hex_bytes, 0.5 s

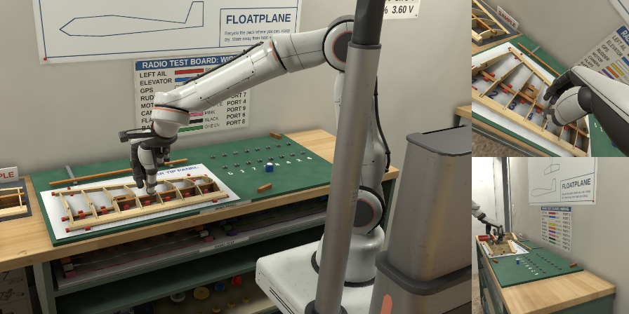R -216 595 1170, 0 100 4, -49 -3 87, 20, tips 21 45 177, 34 87 178, 9 87 178, -14 58 86, -31 57 78. Camera 669, 2 40 92, 100 -4 0

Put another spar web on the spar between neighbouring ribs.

3258BA7667F48225DCD678008008008008008008008008008027F28308127E8857
